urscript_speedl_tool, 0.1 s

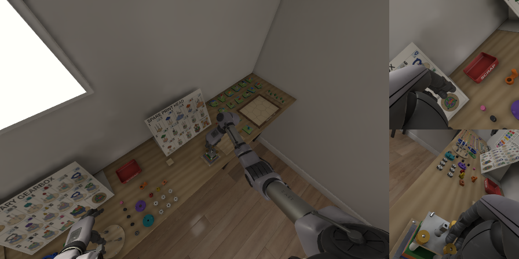R 114 805 379, 0 100 0, -85 0 -52, 13, tips 15 33 125, 22 62 126, 5 61 125, -11 40 66, -27 38 59. L -380 690 -34, 0 100 0, 47 0 -88, 96, tips 15 12 123, 26 -105 124, 5 -106 125, -16 -106 122, -40 -102 103. Base. Head -28 58. Camera 910, 0 85 53, 100 0 0

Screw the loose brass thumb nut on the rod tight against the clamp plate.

speedl(in_tool([0.000, 0.000, 0.000, 0.00, 0.00, 0.00]), a=5) # right
rq_move(227) # right
set_thumb([0.000, -0.036, -0.009]) # right
set_index([0.000, 0.000, 0.000]) # right
set_middle([0.000, -0.012, 0.000]) # right
set_ring([0.000, 0.000, 0.000]) # right
set_little([0.000, 0.000, 0.000]) # right
speedl(in_tool([0.000, 0.000, 0.000, 0.00, 0.00, 0.00]), a=5) # left
rq_move(0) # left
set_thumb([0.000, 0.000, 0.000]) # left
set_index([0.000, 0.000, 0.000]) # left
set_middle([0.000, 0.000, 0.000]) # left
set_ring([0.000, 0.000, 0.000]) # left
set_little([0.000, 0.000, 0.000]) # left
set_base([0.000, 0.000, 0.00])
set_head([0.00, 0.00])
